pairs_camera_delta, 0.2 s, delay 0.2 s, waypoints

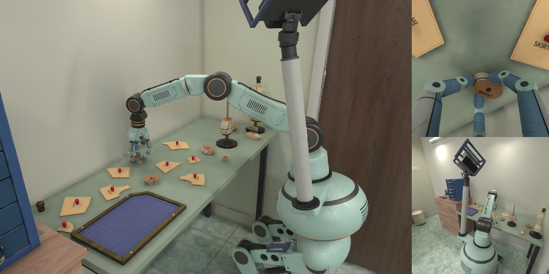R -296 90 1357, -6 92 39, -99 -9 6, 33, tips 0 -21 145, 24 11 146, -24 10 146. Base. Camera 631, 0 -92 -39

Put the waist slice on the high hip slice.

position x=+3 y=-27 z=-10 rotation rx=+0.0 ry=-0.7 rz=-0.5 grip=-17 thumb thumb_x=+0 thumb_y=+3 thumb_z=-1 index index_x=-11 index_y=-3 index_z=-3 middle middle_x=+11 middle_y=-3 middle_z=-3 | base forward=+0 left=+0 turn_left=+0.0
